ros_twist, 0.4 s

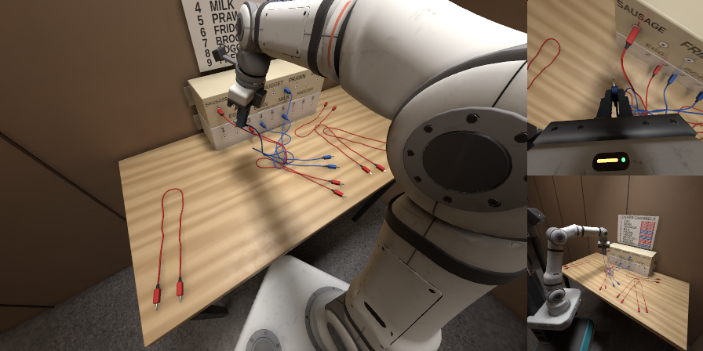R 362 432 186, -2 26 -96, 100 3 -1, 11. Base. Head 26 52. Camera -8 183 491, 56 27 -78, 43 -90 0

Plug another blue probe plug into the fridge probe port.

twist: {linear: {x: 0.164, y: -0.030, z: -0.003}, angular: {x: 0.01, y: 0.01, z: -1.14}}
gripper: {position: 0.000}
cmd_vel: {linear: {x: 0.000, y: 0.000}, angular: {z: 0.000}}
head: {pan: 0.00, tilt: 0.00}
